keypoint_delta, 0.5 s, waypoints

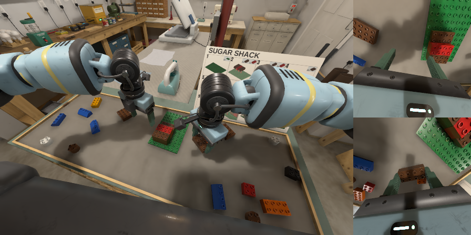R 88 371 211, 0 100 0, -50 0 86, 63. L -133 353 306, 0 100 0, 86 0 -51, 84. Base. Head 10 49. Camera 442, 0 75 66, 100 0 0

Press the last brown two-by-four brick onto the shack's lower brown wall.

R414484571519500534479499470 L408513568486500482513500517 B500500500
